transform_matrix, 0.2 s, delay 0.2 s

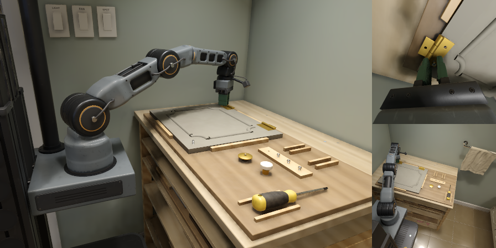R 649 205 51, -1 0 -100, -73 -68 1, 16. Base. Camera 50 -822 362, 36 87 -33, 93 -37 1
matrix: 0.682 -0.731 -0.012 0.649 -0.732 -0.682 -0.003 0.205 -0.006 0.011 -1.000 0.051; gripper: 0.016
base: 0.000 0.000 0.000

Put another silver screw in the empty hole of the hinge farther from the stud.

matrix: 0.682 -0.731 -0.012 0.648 -0.731 -0.682 -0.003 0.200 -0.006 0.011 -1.000 0.069; gripper: 0.020
